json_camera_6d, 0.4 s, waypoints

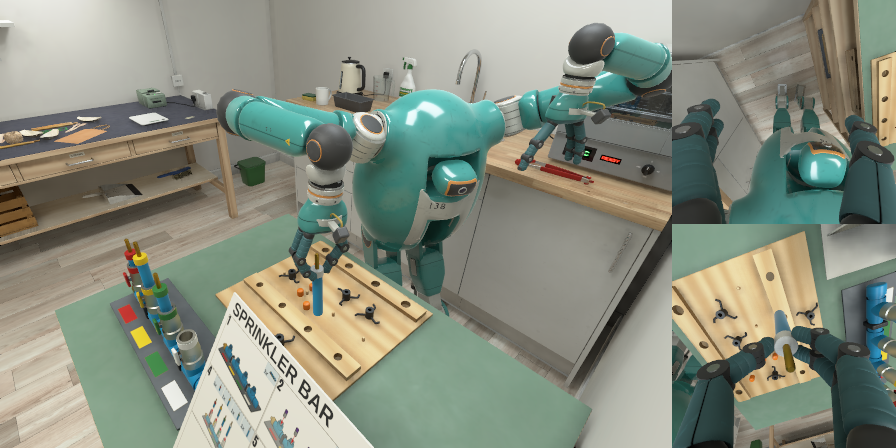R -33 83 675, -10 86 50, -88 16 -45, 16, tips 0 -17 145, 12 16 146, -12 16 146. L 481 -144 809, -2 84 54, -94 17 -30, 126, tips 0 75 145, 12 -74 147, -12 -74 147. Base. Camera 635, 2 -84 -53
{"right": {"position": [-0.033, 0.083, 0.675], "rotation": [0.463, 0.483, -0.743, -0.881, 0.157, -0.447], "gripper": 0.016, "thumb": [0.000, -0.017, 0.145], "index": [0.012, 0.016, 0.146], "middle": [-0.012, 0.016, 0.146]}, "left": {"position": [0.481, -0.144, 0.809], "rotation": [0.349, 0.507, -0.788, -0.937, 0.173, -0.303], "gripper": 0.126, "thumb": [0.000, 0.075, 0.145], "index": [0.012, -0.074, 0.147], "middle": [-0.012, -0.074, 0.147]}, "base": [0.000, 0.000, 0.000]}

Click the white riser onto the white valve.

{"right": {"position": [-0.174, 0.077, 0.603], "rotation": [0.470, 0.479, -0.742, -0.877, 0.158, -0.454], "gripper": 0.001, "thumb": [0.000, -0.006, 0.141], "index": [0.012, 0.010, 0.144], "middle": [-0.012, 0.007, 0.143]}, "left": {"position": [0.481, -0.143, 0.809], "rotation": [0.349, 0.507, -0.788, -0.937, 0.173, -0.304], "gripper": 0.126, "thumb": [0.000, 0.075, 0.145], "index": [0.012, -0.074, 0.147], "middle": [-0.012, -0.074, 0.147]}, "base": [0.000, 0.000, 0.000]}
